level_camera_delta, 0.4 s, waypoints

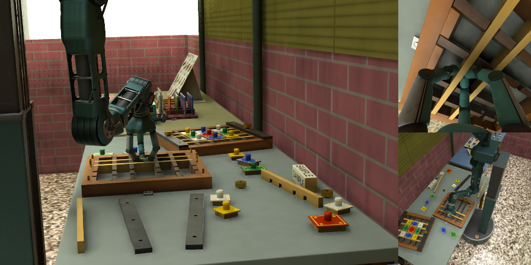R -184 408 1704, 3 100 2, 18 1 -98, 10, tips 0 -24 152, 8 5 147, -6 4 148. Base. Camera 438, -1 19 98, 100 3 0

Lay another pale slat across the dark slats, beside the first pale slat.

R499496501500500500506t500501500i503502501m496502501 B500500500
